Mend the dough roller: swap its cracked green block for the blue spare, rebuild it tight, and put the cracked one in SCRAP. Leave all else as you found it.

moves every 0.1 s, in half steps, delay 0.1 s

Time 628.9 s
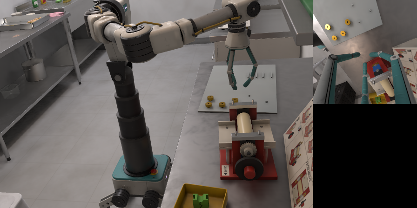C527 R555641538500600499539499408034t500476700i520512699m480512699e474577502

R508564618503456499500
R508568618502456501500
R507572613502456501500
R507576608500456500500
R506578595501456498500
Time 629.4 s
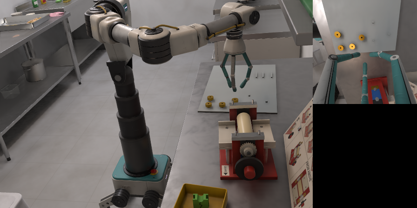C527 R557657565499600500568500427034t500476700i520512699m480512699e488585511

R505576583501460498500
R502566559501468498500
R501550534500476500500
R499530516500486500500
hold
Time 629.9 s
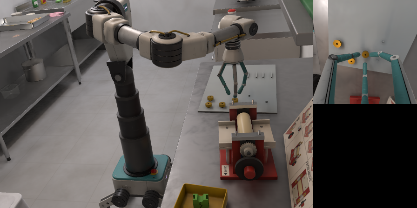C527 R558670576500600500583500444034t500476700i520512699m480512699e494591516

hold
hold
hold
R501510503
R501522503
R499530502
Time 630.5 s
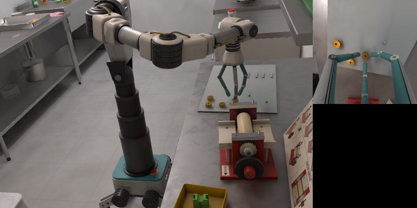C527 R558672576500600500583500445034t500476700i520512699m480512699e494591516

R499528502t500504499i498499500m501499500
R499518502t500506499i496497500m503498500
Rt500505500
Rt500504500i496497500m503498500
Rt500504500i496498500m503498500
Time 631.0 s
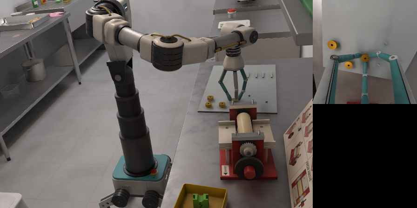C527 R558676576500600500583500445025t500482699i517510699m483510699e494594517

R498498503t500501500i501500500m503498500
Rt500503499i496498499m503498499
Rt500509497i488493495m511494496
Rt500512496i484490494m514492495
R499486502
R497466501
R497438493500502500500t500510497
R493408478500504500500
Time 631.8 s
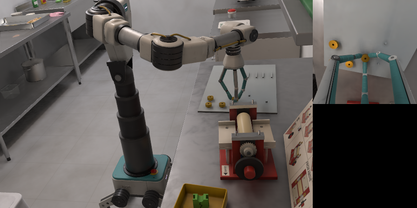C527 R558674576500600500583500445022t500484699i516509699m485509699e494593517

R489392455500506500500t500511496i484490494m514492495
R483388431500508500500t500513496i482489493m516491494e456444458
R482394411500508500500t500514495i480488492m518490493
R478404396500510500500t500515495i479487491m520490492
R476416385500510500500
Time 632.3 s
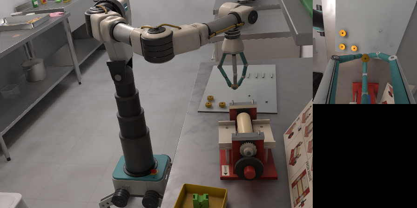C527 R556651561500600500580500440021t500485698i516509699m485509699e484582508

R474426380500510500500t500514495
R475434375499510502500
R474440372499510502500
R474448370497510501500
R471452367498510499500
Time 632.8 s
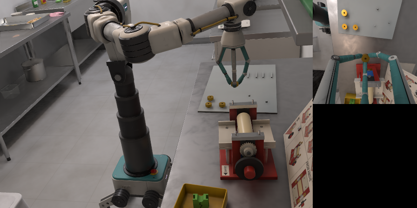C527 R551638537500600501576500435021t500485698i516509699m485509699e472577501

R472458366498510499500
R470462365500510500500
R473468364499510502500
R471470363499510502500
R471476363497510501500
